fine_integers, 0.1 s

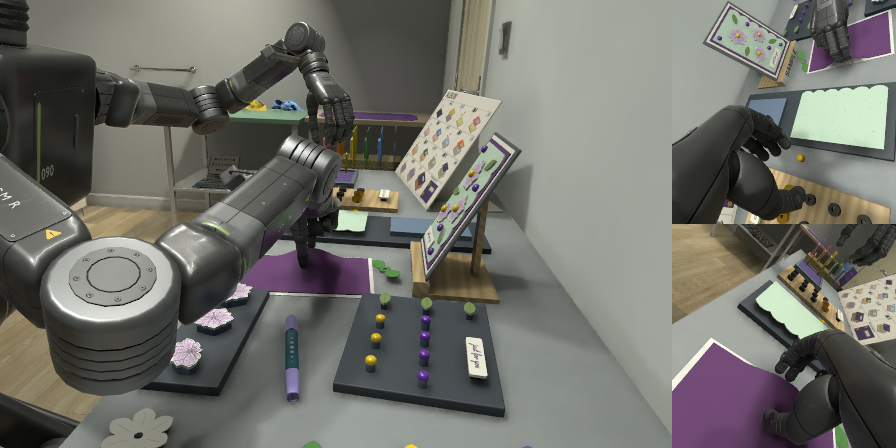R 471 3 24, 3 21 -98, 11 97 21, 41, tips 15 18 124, 24 74 125, 6 73 126, -10 40 64, -22 39 58. L 516 307 163, 0 0 -100, -48 88 0, 44, tips 15 -17 124, 21 -76 125, 4 -76 126, -12 -77 122, -27 -79 109. Base. Camera 452 -743 325, 9 94 -32, 100 -8 3
47112,338,2404,1808,31031,3295,4068,1474,1792,12419,2366,7402,12516,610,7316,12559,-969,4028,6424,-2157,3894,5800,51577,30656,16334,7759,-30430,-2,4413,1498,-1689,12428,2092,-7619,12535,429,-7586,12568,-1242,-7696,12161,-2726,-7900,10918,0,0,0

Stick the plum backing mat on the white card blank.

47174,708,2184,1814,31089,3030,5818,1531,590,12310,2362,7853,12509,609,8149,12494,-969,4030,6597,-2155,3892,5969,51595,30677,16303,7758,-30431,-7,4386,1511,-1685,12425,2089,-7623,12533,432,-7590,12564,-1239,-7655,12157,-2708,-7844,10912,4,8,-2
